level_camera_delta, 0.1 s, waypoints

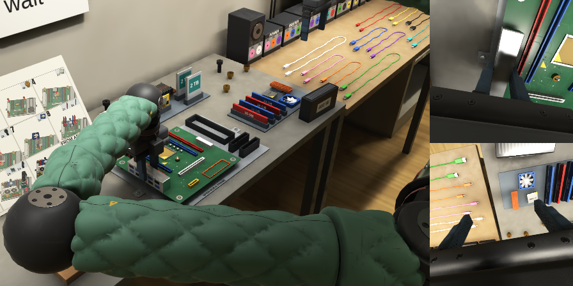R 337 590 1493, 0 100 0, -60 0 -80, 110. L -143 773 972, 1 100 0, 65 -1 76, 27. Camera 823, 2 57 82, 100 -3 0

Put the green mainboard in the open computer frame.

R500500500500500500500 L500507501501500500473
